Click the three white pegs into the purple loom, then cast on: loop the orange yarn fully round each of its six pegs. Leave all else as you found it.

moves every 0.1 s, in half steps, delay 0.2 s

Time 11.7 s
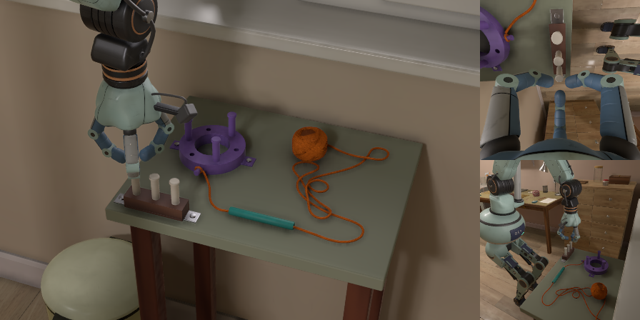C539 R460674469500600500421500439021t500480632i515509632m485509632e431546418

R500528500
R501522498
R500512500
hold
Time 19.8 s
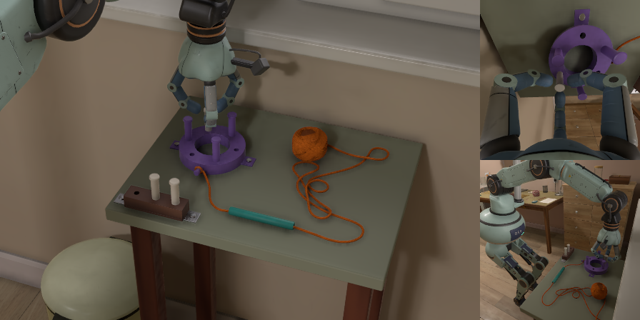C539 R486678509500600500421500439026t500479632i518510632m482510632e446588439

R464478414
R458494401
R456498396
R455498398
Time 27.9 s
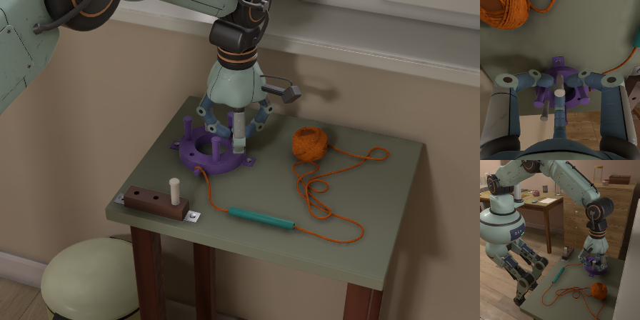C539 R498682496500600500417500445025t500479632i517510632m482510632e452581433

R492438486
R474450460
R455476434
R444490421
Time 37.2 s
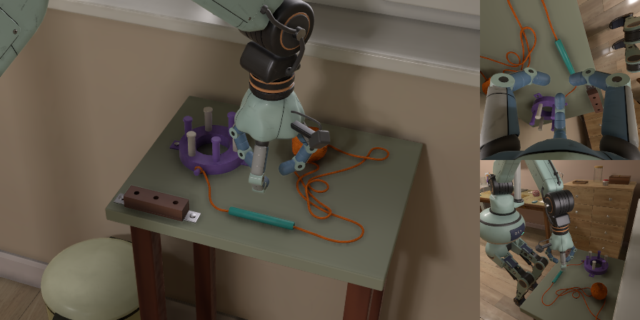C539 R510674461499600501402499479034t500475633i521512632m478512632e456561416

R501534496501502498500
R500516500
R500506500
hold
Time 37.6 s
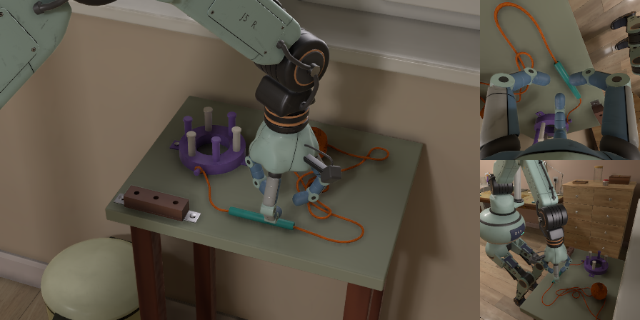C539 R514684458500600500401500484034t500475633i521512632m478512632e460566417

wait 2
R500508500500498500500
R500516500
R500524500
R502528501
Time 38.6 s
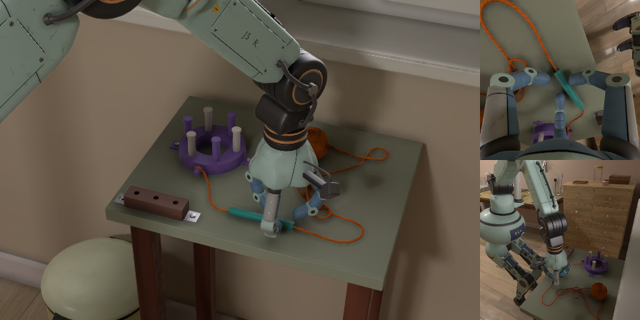C539 R514691458500600500402500482034t500475633i521512632m478512632e462570418

R500500500
Rt500506500i496498500m504498500
hold
Ri496498500m504498500
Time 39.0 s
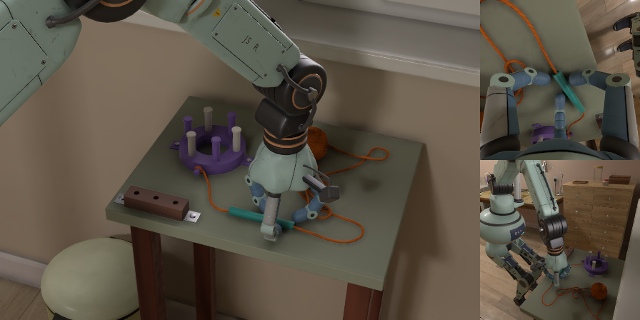C539 R514692458500600500402500482032t500476633i521511632m479512632e462571419

Rt500503500i496498500m504497500
Rt500503500i496498500m504497500
Rt500503500i496498500m504497500
Rt500504500i498499500m504498500
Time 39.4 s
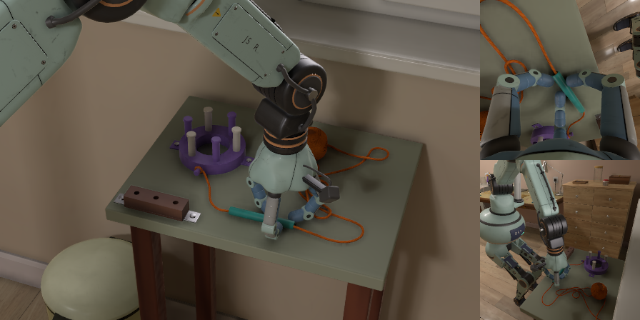C539 R514692458500600500402500482022t500481633i516509632m483510633e462571419

Rt500504500i501500500m505498500
Rt500505500m505498500
Rt500505500m505498500
Rt500505499m505497499
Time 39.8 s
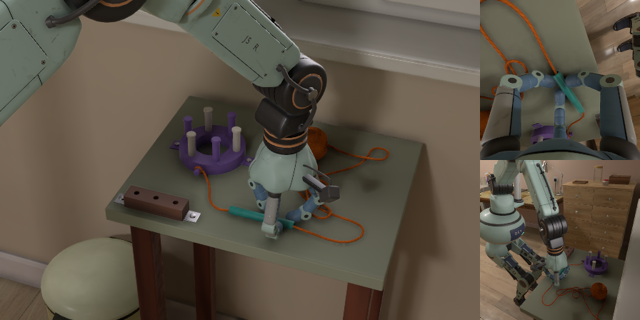C539 R514692458500600500402500482017t500485633i516509633m487507633e462571419

Rt500505499m506497499
Rt500505499
Rt500505499i499500499m506497499
Rt500505499
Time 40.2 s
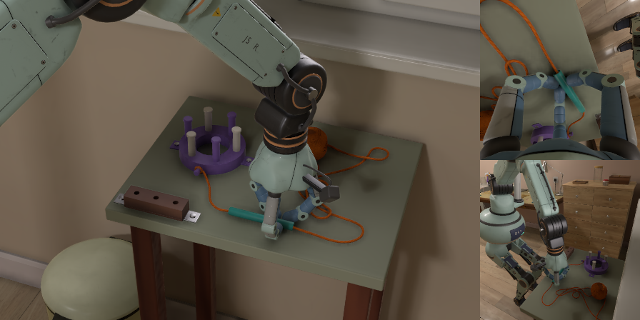C539 R514692458500600500402500482011t500490633i518510633m491504633e462571419

Rt500502498i496498498m503499497
Rt500503496i492496495m506497494
Rt500506495i489494494m509495492
Ri489494494
hold
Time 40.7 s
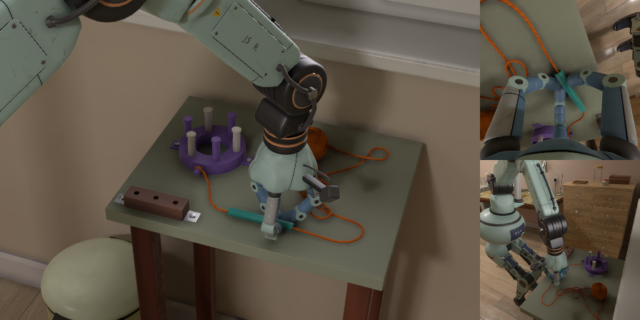C539 R514692458500600500402500482008t500492632i518510633m493504633e462571419

hold
hold
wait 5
R500494500
R500486500499500497500
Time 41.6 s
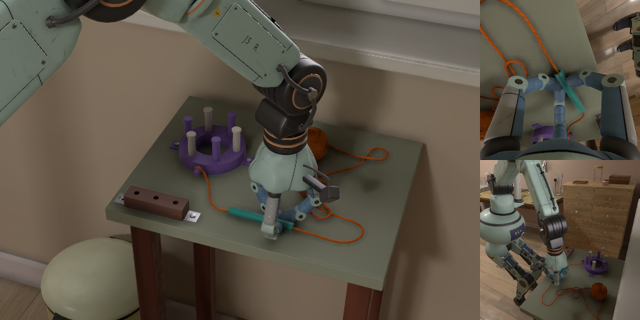C539 R514692458500600500402500482007t500493632i517510632m494503632e462571419

R499476502499498491500
R497468503497496484500
R493460508495494474500
R491456514493494467500
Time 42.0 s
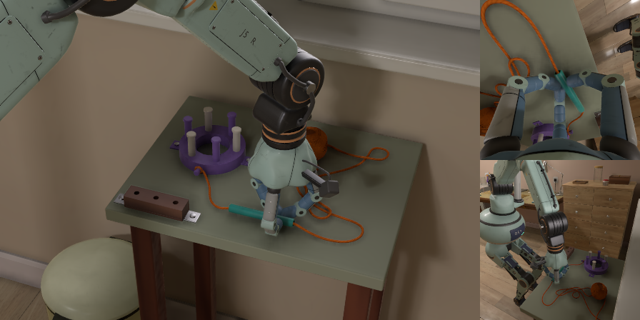C539 R514689458503600500402503482007t500493632i517510632m494503632e461568418

R484458520492492465500
R480464525492492465500
R477468528492492465500
R474474529492492465500
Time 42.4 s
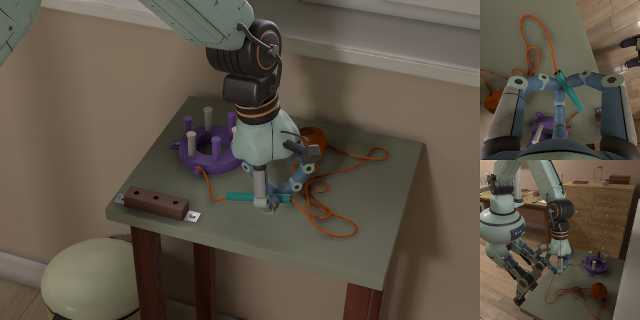C539 R512680460524597496405523477007t500493632i517510632m494503632e451560419

R472478528494492466500
R472478530494492464500m509496493
R470478529493492463500
R470480529492494465500
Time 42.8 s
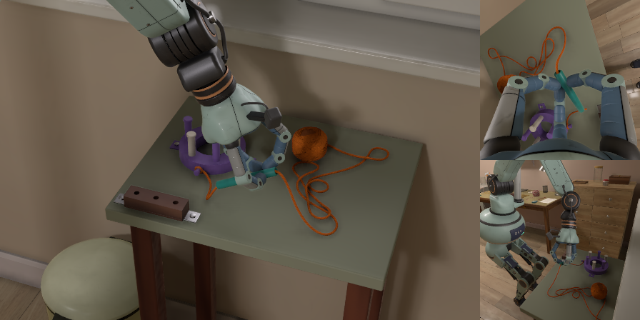C539 R508674467548587493416544469007t500493632i517510632m494503632e441556423

R470482529494494466500
R467482530494492464500
R465484530494492464500
R464486527494492466500
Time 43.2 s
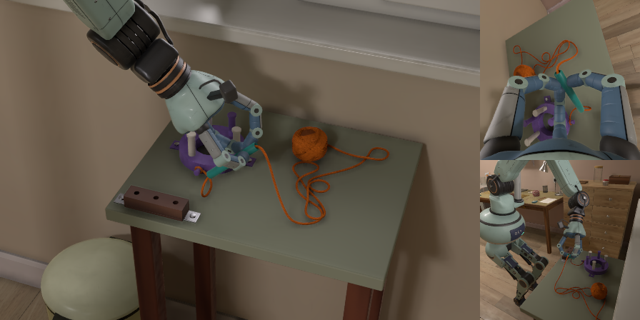C539 R501669473570571492432563462007t500493632i517510632m494503632e433557428

R463486529492492465500
R464488527494492466500
R470492523495494473500
R479496516496496481500
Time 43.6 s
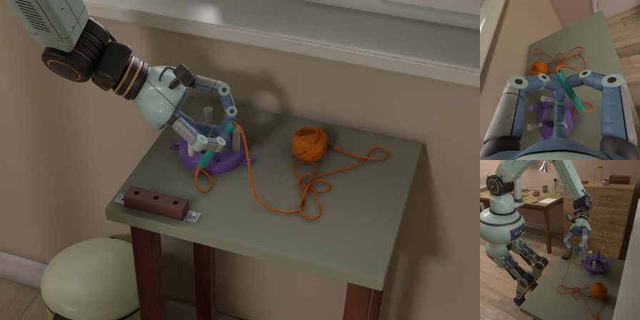C539 R494665480587550494453576455007t500493632i517510632m494503632e426563435

R491498507
R497500503500500496500
R500500500
hold
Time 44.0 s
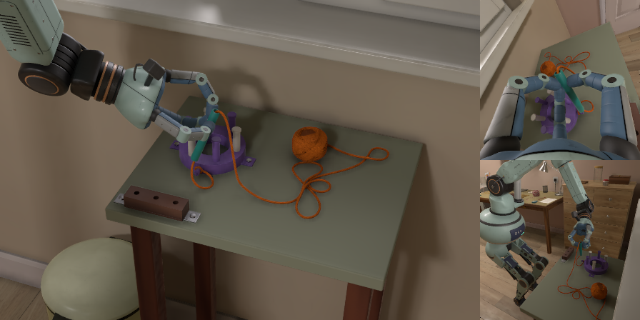C539 R490663484593536496466581451007t500493632i517510632m494503632e422568439

hold
hold
hold
hold
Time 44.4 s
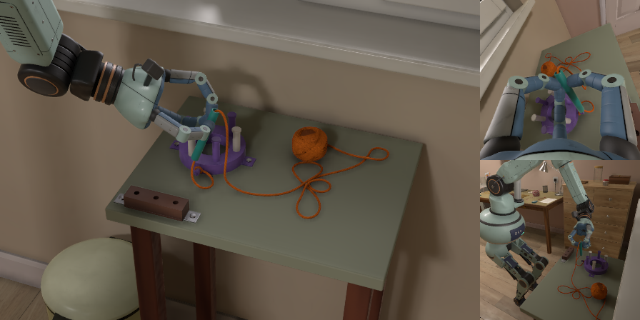C539 R490663484593536496467581451007t500493632i517510632m494503632e422568439

hold
hold
hold
R503500510
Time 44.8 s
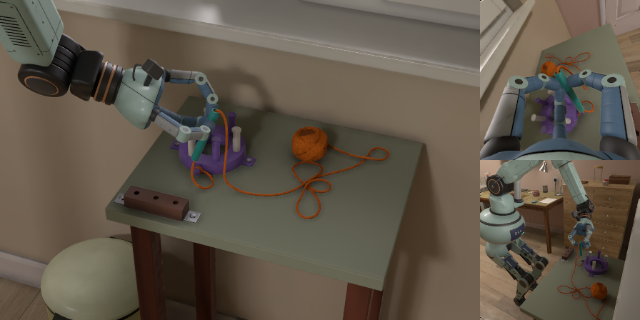C539 R490663484593536496467581451007t500493632i517510632m494503632e422568439

R504500519
R506502530
R509500538
R510500540
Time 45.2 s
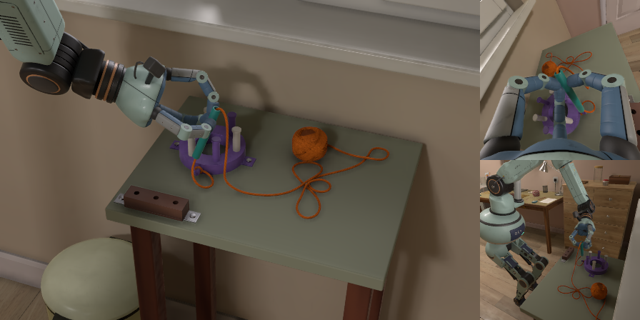C539 R490663486593536496467581451007t500493632i517510632m494503632e422569439

R513500539
R522502532
R533504519
R540504502
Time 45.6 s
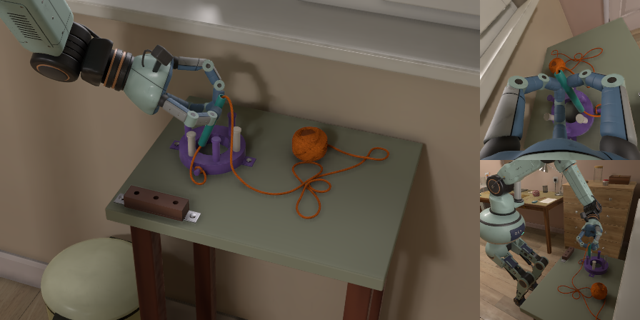C539 R492663494593536496467581451007t500493632i517510632m494503632e422574442

R537506486
R528506472
R513504464500498500500
R495502462
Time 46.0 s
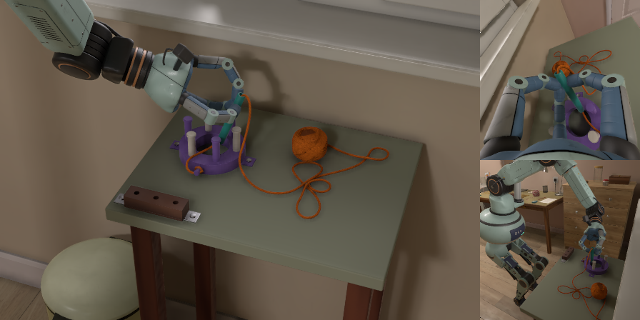C539 R500664495593536496467581451007t500493632i517510632m494503632e426576442

R480498462
R466496476i491494494
R460494493
R462494511
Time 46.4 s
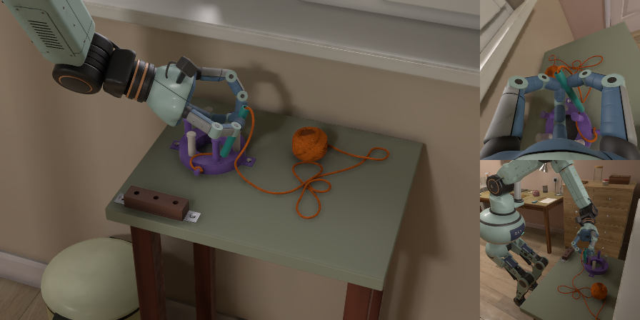C539 R500665487593536497467581451007t500493632i517510632m494503632e427572440

R469496525
R485498535
R499498542i491494495
R513500539
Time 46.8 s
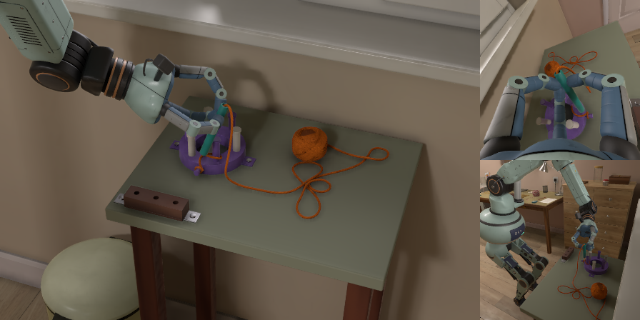C539 R492663489593536497467581451007t500493632i517510632m494503632e423571440

R521502536
R527502531
R530504528
R535504526
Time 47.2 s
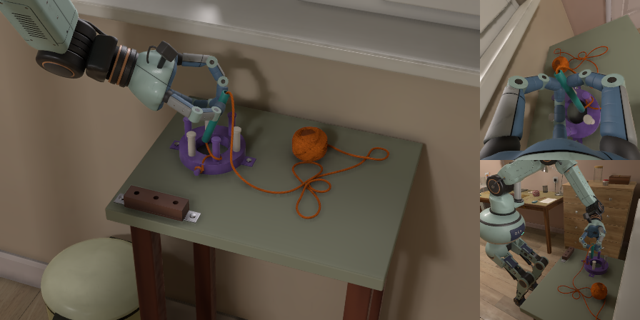C539 R494663497593536496467581451007t500493632i517510632m494503632e423576443

R537506520i490494494
R541504511
R540502502
R537500488
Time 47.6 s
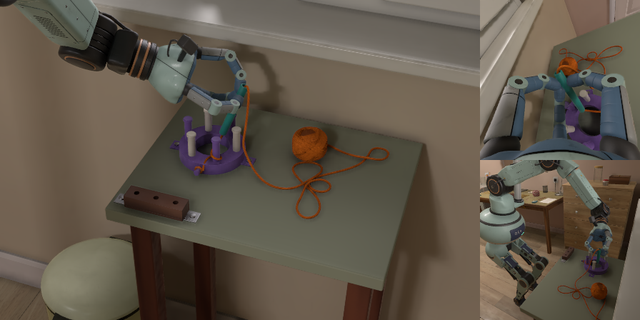C539 R501664503593536496467581451007t500493632i517510632m494503632e427582444

R530498473
R516496463
R500494460
R481496465
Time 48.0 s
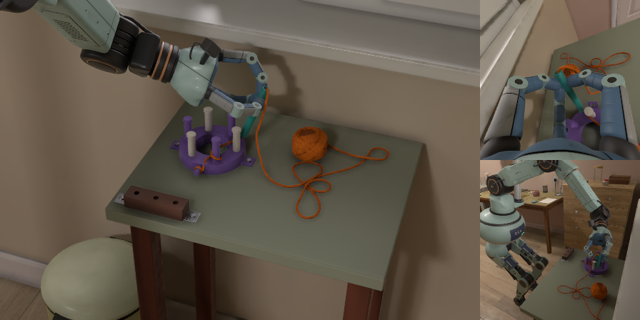C539 R509665500593536496467581451007t500493632i517510632m494503632e431582443

R467496475
R460496491
R461496507
R466498523
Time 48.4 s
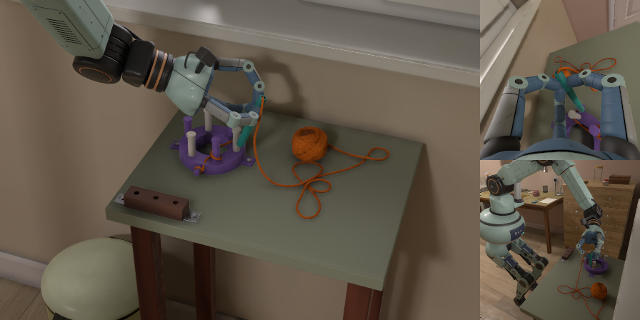C539 R506663493593536497467581451007t500493632i517510632m494503632e430575441

R475500533
R481504538
R487506540
R493506542
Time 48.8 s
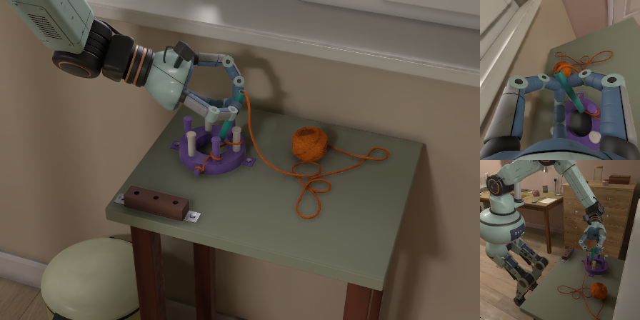C539 R499663497593536497467581451007t500493632i517510632m494503632e426576442

R497504542
R504504540
R510502540
R521502534
